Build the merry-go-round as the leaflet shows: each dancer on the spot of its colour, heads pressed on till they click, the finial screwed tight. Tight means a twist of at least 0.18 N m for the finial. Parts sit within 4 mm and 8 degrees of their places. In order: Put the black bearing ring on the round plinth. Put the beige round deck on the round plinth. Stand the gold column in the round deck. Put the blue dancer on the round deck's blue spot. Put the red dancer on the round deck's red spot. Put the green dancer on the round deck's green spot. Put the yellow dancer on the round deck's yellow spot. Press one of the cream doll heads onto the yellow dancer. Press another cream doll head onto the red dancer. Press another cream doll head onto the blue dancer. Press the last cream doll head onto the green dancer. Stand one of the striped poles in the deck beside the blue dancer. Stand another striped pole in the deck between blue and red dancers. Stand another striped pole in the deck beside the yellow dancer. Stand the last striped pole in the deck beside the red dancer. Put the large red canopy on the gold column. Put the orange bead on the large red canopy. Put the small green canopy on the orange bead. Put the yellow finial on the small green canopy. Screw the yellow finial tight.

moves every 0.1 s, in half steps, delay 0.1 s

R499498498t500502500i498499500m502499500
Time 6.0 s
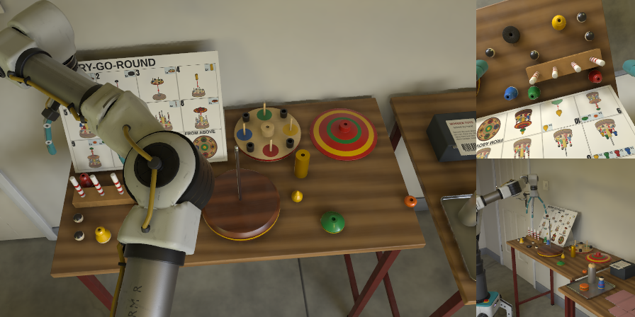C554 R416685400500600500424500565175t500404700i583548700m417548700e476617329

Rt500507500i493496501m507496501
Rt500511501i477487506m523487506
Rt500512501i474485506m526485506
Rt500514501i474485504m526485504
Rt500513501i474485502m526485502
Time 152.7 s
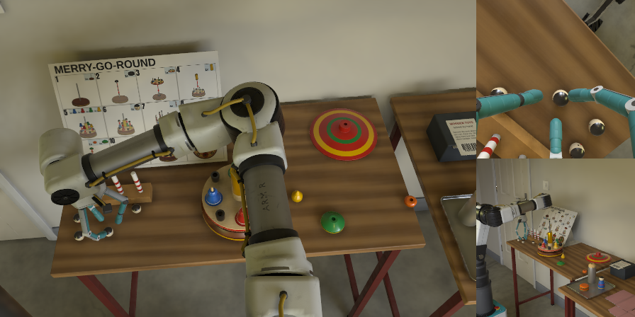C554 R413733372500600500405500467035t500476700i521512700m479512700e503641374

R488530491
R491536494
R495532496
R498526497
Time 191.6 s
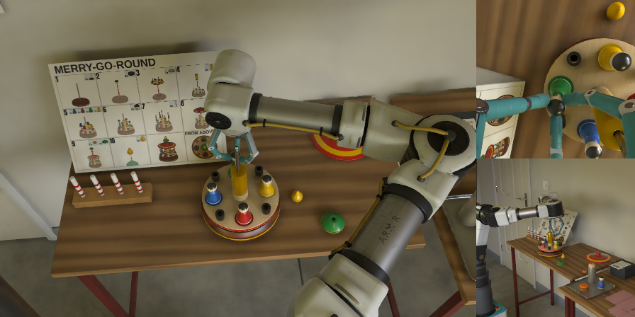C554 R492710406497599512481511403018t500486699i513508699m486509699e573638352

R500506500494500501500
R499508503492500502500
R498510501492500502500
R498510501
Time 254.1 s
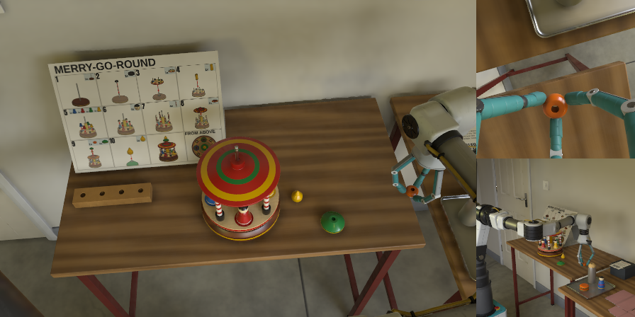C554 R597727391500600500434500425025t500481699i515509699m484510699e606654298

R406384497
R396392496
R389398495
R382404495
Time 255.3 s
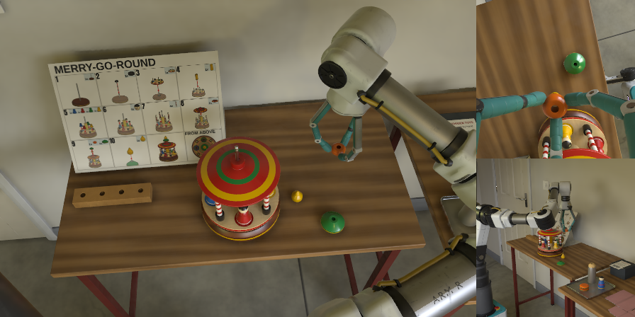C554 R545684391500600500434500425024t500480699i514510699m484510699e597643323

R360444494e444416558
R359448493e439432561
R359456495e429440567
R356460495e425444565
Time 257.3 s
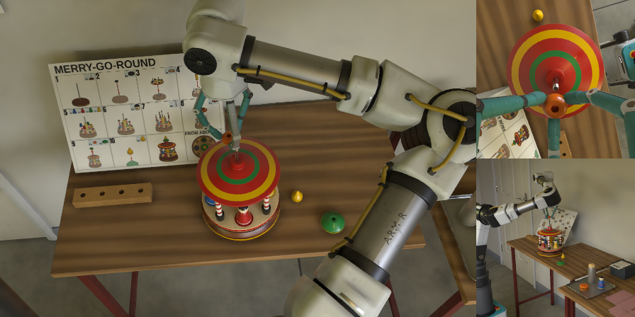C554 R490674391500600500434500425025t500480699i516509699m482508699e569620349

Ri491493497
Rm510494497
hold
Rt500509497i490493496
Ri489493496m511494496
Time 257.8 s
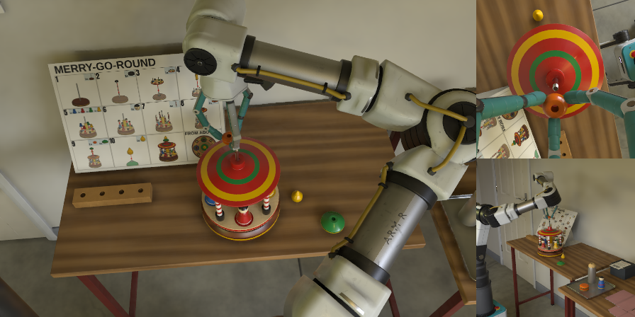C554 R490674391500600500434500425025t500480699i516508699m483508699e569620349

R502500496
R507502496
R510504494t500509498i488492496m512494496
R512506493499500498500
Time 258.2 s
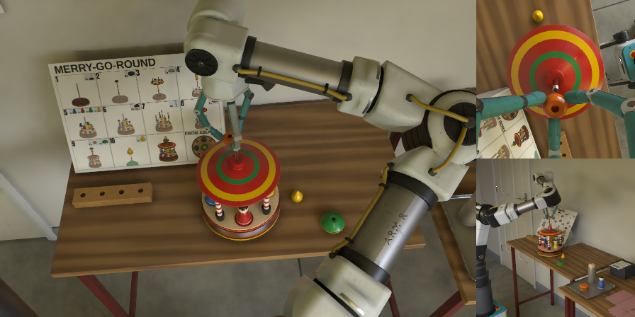C554 R491674391500600500434500425025t500480699i516508699m483508699e570620349

R510506494t500510498
R510508494t500510497i487492495
R509508495m513493495
R507510496
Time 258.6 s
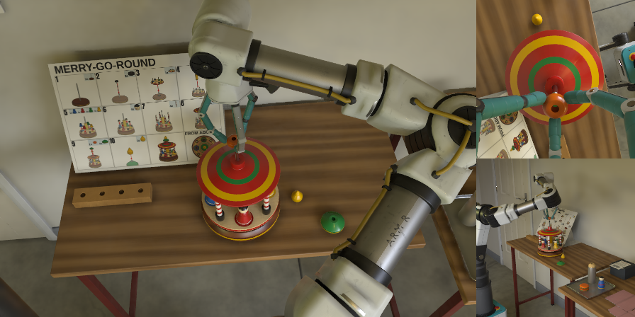C554 R493676390500600499434500425025t500481699i516508699m483509699e571621348

R502512496e507504496
R501512497
R498512497
R498512497
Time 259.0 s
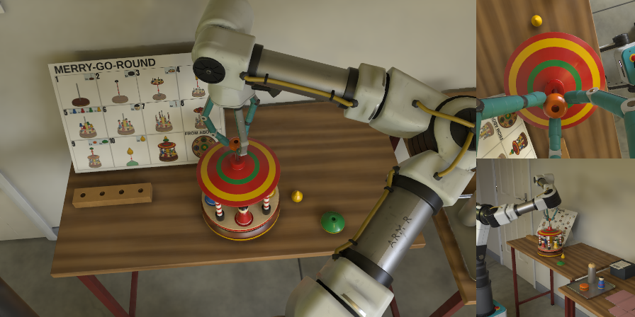C554 R494678390501600499434500425025t500481699i516508699m484509699e572622347

R498514497i486493495
R499514498
R499514498
R498514497
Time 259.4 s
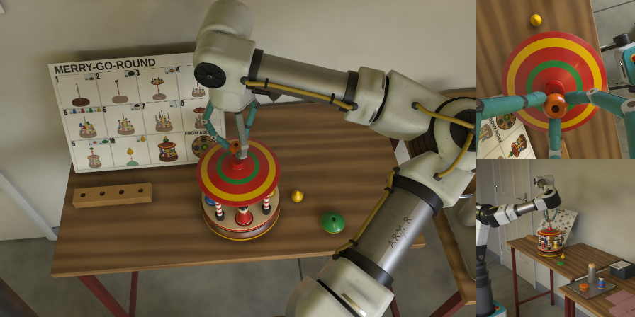C554 R494680390500600499434500425025t500481699i516509699m483509699e573623347

R498514497
R498514497m514494495
R498514497
R498514497
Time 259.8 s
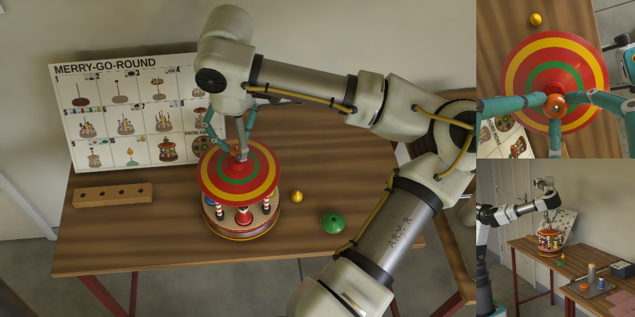C554 R494683390500600499434500425025t500481699i516509699m483509699e573624348

R498514497
R498514497
R498514497
R499514498
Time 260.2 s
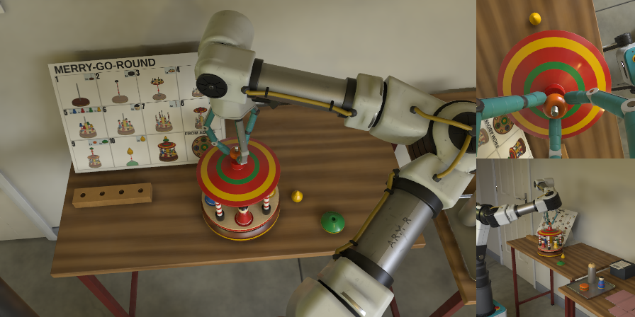C554 R494685390501600499434500425025t500481699i516509699m483509699e573625348

R499514498
R498512497
R498512497
R498512497
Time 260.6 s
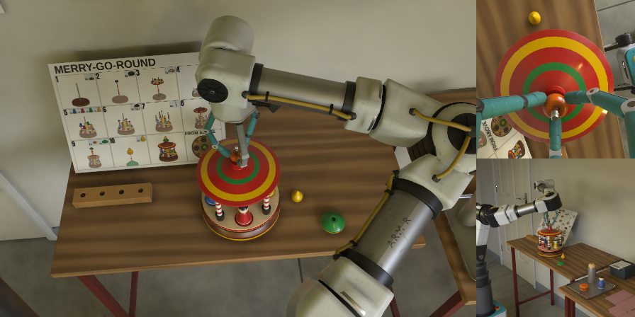C554 R494688390500600499434500425025t500481699i516509699m484509699e574626348

hold
Ri485494495m514495495
hold
hold
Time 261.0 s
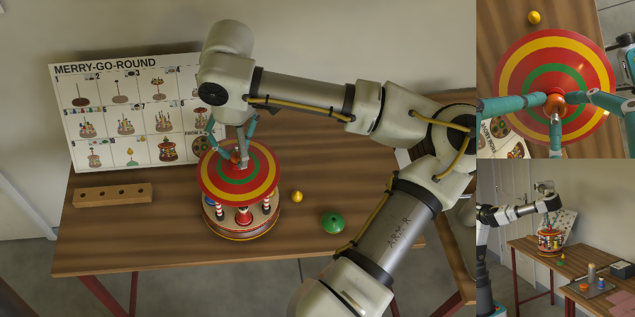C554 R494689390501600499434500425025t500481699i516509699m483509699e574627348

Rt500507498i489495496m511496497
R498496497t500502499i496498499m504499499
Rt500499500i501500500m499500500
Rt500499500i501501500m499501500
Rt500499500i502501500m499501500
Rt500498500i502501500m498501500
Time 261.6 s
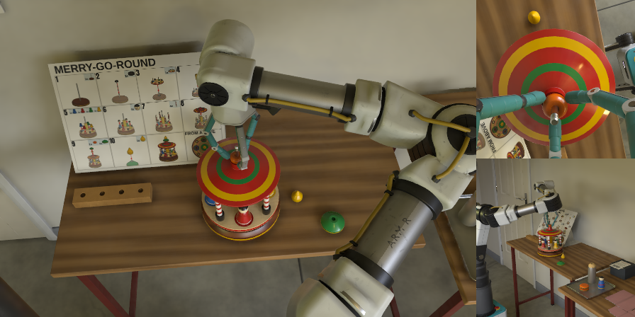C554 R494689390500600499434500425028t500479699i517510699m482510699e574627348

Rt500494500i505503500m495503500
R499494498t500489500i510506500m491506500
R499482498t500485500i514508500m487508500
R501470502t500487500i512507500m488507500
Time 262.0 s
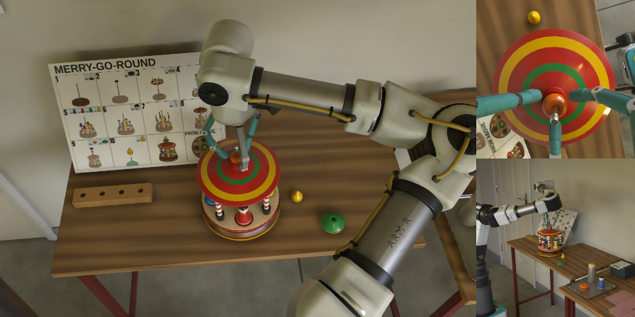C554 R494689390500600499434500425042t500472699i523513699m476514699e574627348

R516468514e506492491
R538474531499502498500e512496488
R568490550499504498500e529510478
R594506562500504500500
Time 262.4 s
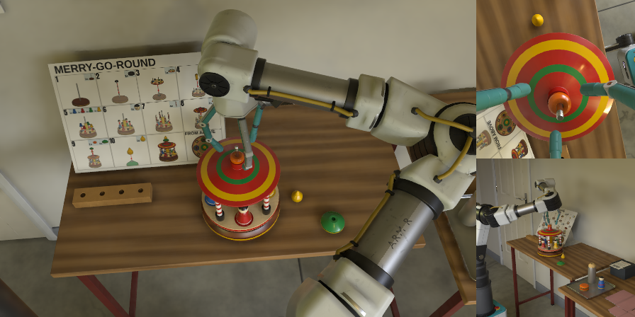C554 R496685392501600499434500425069t500459699i535520699m465520699e574626347

R615524561502506499500
R627538551
R631552530502506499500
R631564507e568552435
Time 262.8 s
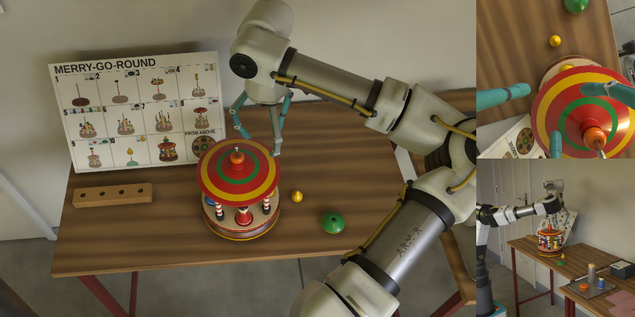C554 R512688401500600499432500427069t500459699i535520699m464520699e581630343

R623574478502504499500e575554419
R613580454502504499500
R600586434502504499500
R587590421500506500500
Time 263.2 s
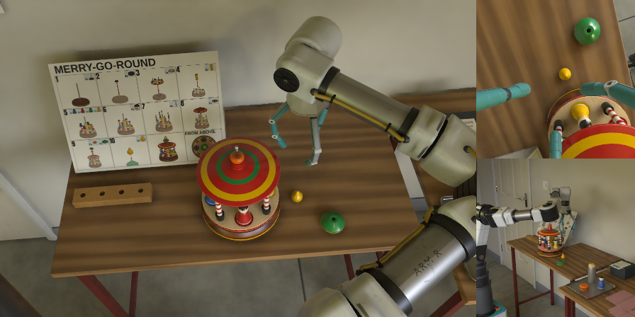C554 R532699400500600500430500428069t500459699i535520699m464520699e591639331

R575596412
R564600409500506500500
R551608415
R538608425500504500500
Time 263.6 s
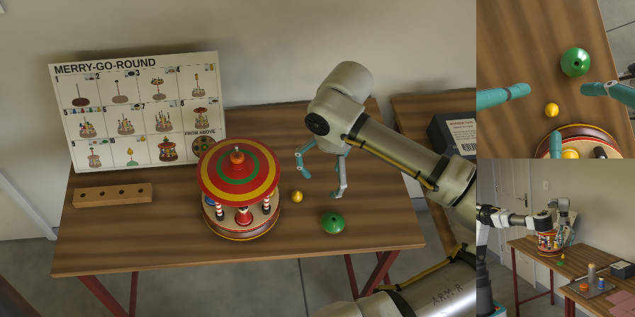C554 R545714388500600500428500430069t500459699i535520699m464520699e601648315

R523596446500504500500
R512576467
R506546482
hold
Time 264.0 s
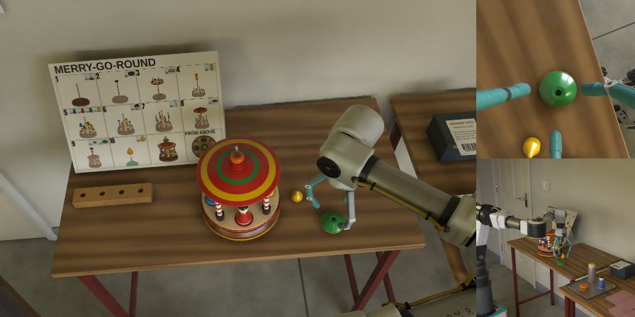C554 R550730378500600500427500432069t500459699i535520699m464520699e605653304

hold
R498500497
hold
hold
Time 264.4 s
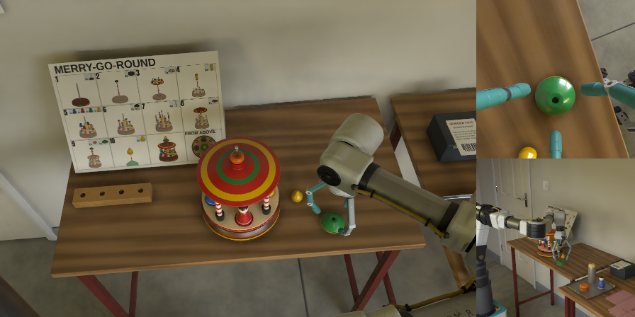C554 R551733377500600500427500432069t500459699i535520699m464520699e605654304

R497508499
R497520499
R497534499
R499540498
R499536498
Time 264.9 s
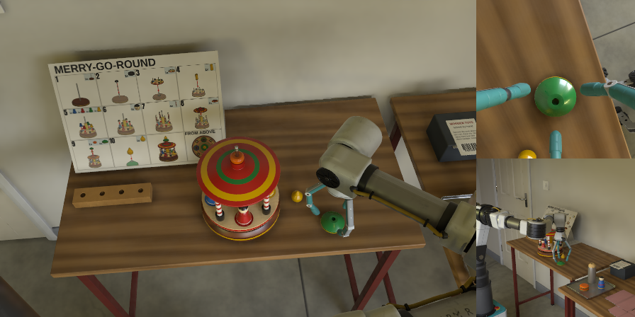C554 R550736377500600500427500432069t500459699i535520699m464520699e605654304

R499528498
hold
hold
R498500497
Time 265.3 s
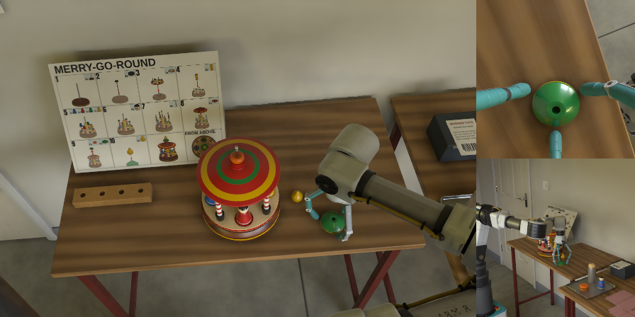C554 R551741378500600499427500432069t500459699i535520699m464520699e605654305

hold
hold
Rt500505500i496498500m505498500
Rt500511500i491495500m509495500
Rt500501500i499499500m501499500
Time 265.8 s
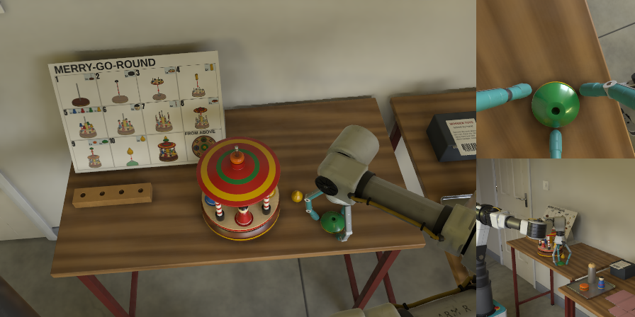C554 R550742377500600500427500432063t500462699i533519699m467519699e605654305

Rt500505499i493496499m507496499
Rt500509498i487493497m512493497
Rt500513497i483491496m516491496
Rt500511498
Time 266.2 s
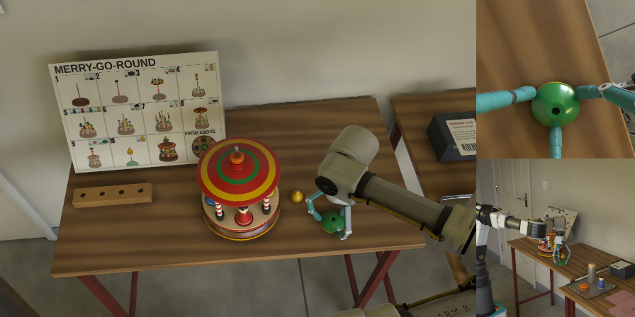C554 R550742377500600500427500432053t500467698i528517699m472516699e605654305

Ri485491496
R499490498
R499478498i486490496
R496452500
R490422504
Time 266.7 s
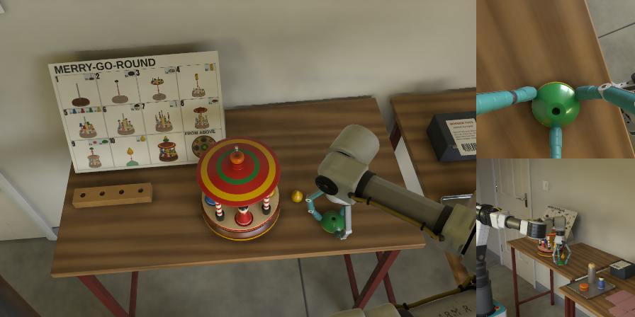C554 R551741377500600500427500432052t500467698i528517699m472516699e605654304

R482396513
R471378522
R459372532
R448370537
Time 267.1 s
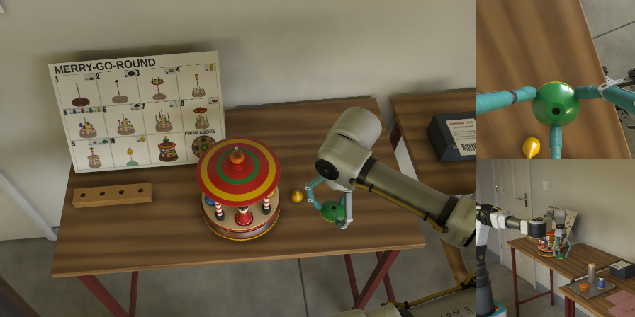C554 R549727379500600500427500432052t500467698i528516699m472516699e604653306

R436374541
R428378544500500500500
R417384544
R410388544
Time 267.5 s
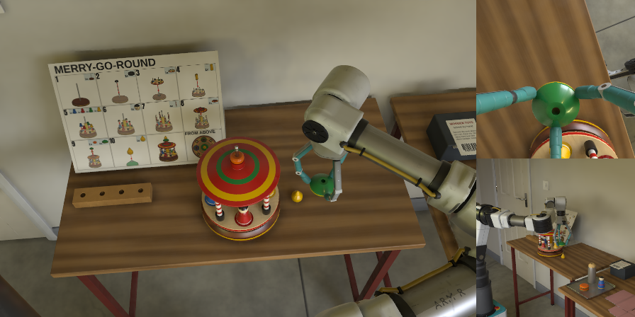C554 R540708386500600500427500432052t500467698i528516699m472516699e600647318

R402394539
R396398533
R390404523e431410568
R383410516e427404561
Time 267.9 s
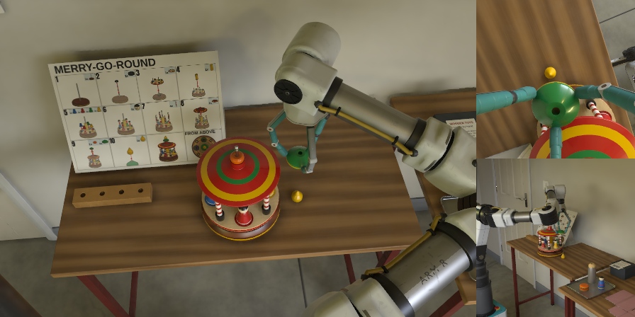C554 R526691393500600500427500432052t500467698i528516699m472516699e591640332

R377416505
R373424496
R375438488
R379452478
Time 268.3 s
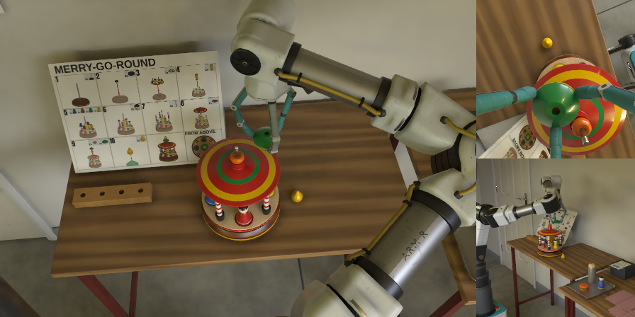C554 R507678396500600500427500432052t500467698i528516699m472516699e579626343

R395472475e439462535
R423492477e456476524
R452504483
hold
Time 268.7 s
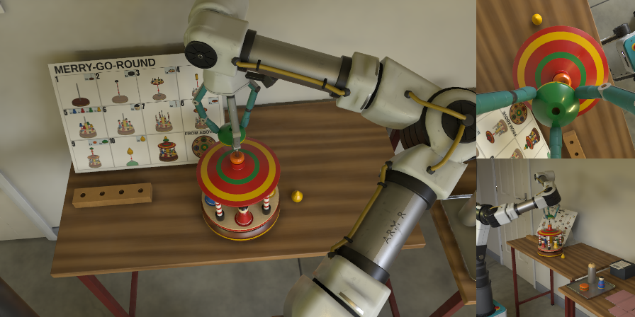C554 R490673393501600500427500432052t500467698i528516699m472516699e568619349

R490502495
hold
hold
hold
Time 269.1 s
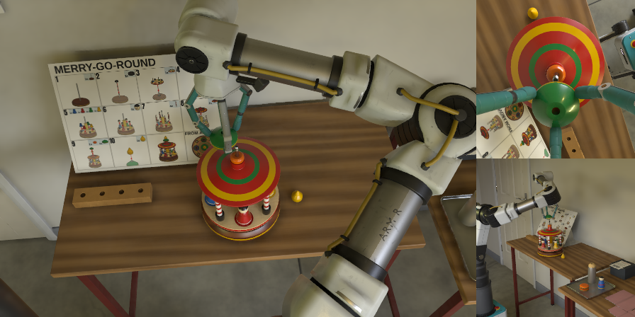C554 R487674392500600500427500432052t500467698i528516699m472516699e567618350

hold
R501498497
R505500497
R509500495
R510502494499500498500
R512502493
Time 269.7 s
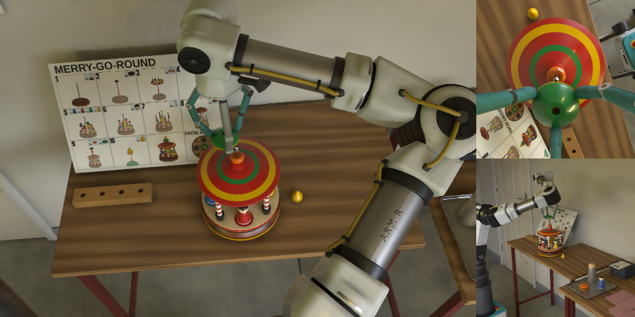C554 R488674392500600500427500432052t500467698i528516699m472516699e568619350

R510502494
R510502494499500498500
R512502493
R512502493499500498500
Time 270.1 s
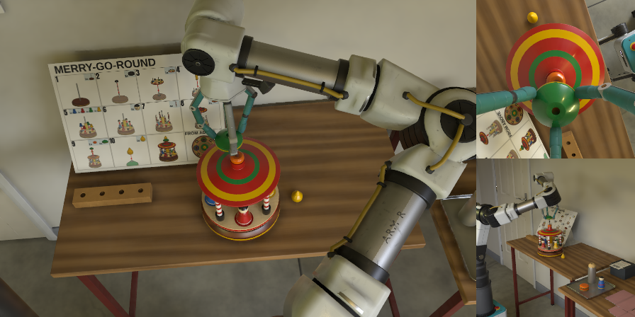C554 R490675391501600499427500432052t500467698i528516699m472516699e569620349

R513502494499500498500
R511502495
R511504495499500498500i485491496
R509506495
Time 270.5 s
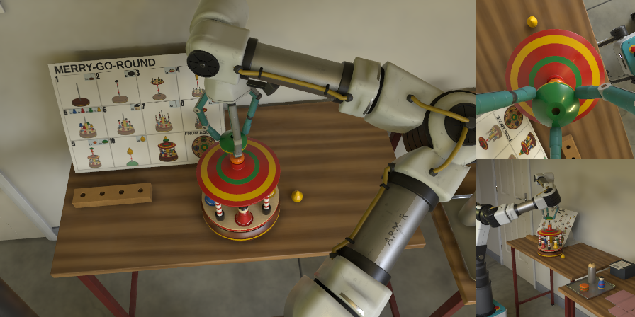C554 R492676391501600499427500432052t500467698i528516699m472516699e570620348

R506508494499500498500
R502510496
R500512496
R498512497
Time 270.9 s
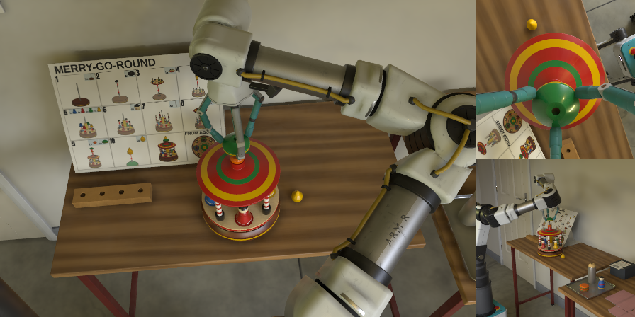C554 R494677390502600498427500432052t500467698i528516699m472516699e571621348

R498512497
R499512498
R499512498
R499512498
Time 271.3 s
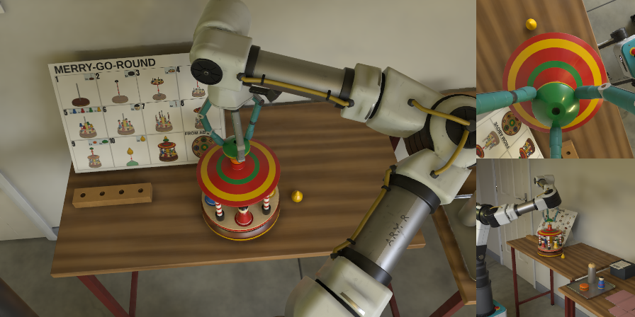C554 R494680390502600498427500432052t500467698i528516699m472516699e571622348

R498512497
R498512497
R498512497
R498512497
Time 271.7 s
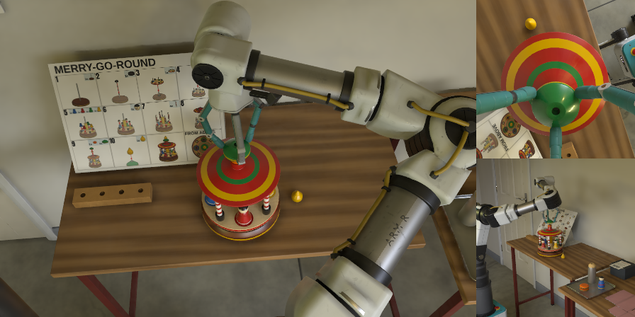C554 R494682390502600498427500432052t500467698i528516699m472516699e572623349

R498512497
R499512498
R499512498
R499510498
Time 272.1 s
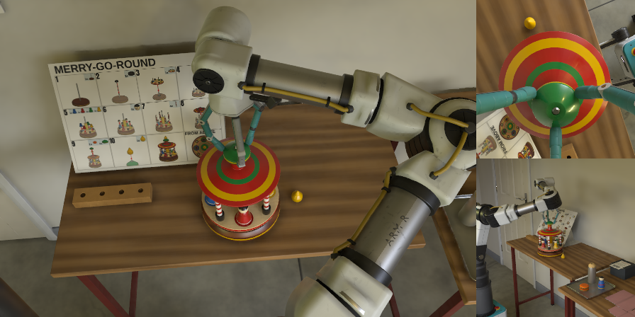C554 R494684390502600498427500432052t500467698i528516699m472516699e572624349

hold
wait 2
R498496497t500508499i488493497m511495498
Rt500503499i496498499m504498499
Rt500499500i501500500m499500500
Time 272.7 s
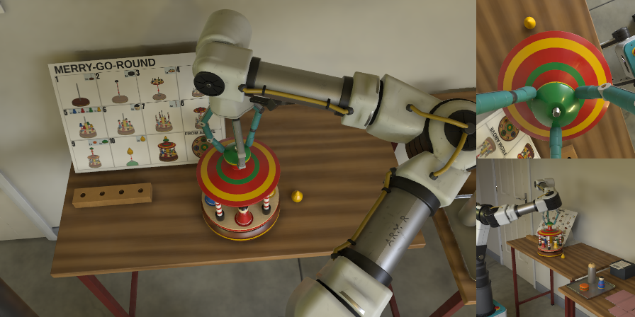C554 R494686390502600498427500432053t500467699i528516699m472517699e572625349

Rt500499500i501501500m499500500
Rt500498500i501501500m499501500
Rt500498500i502501500m498501500
Rt500495500i505503500m495503500
R499494498
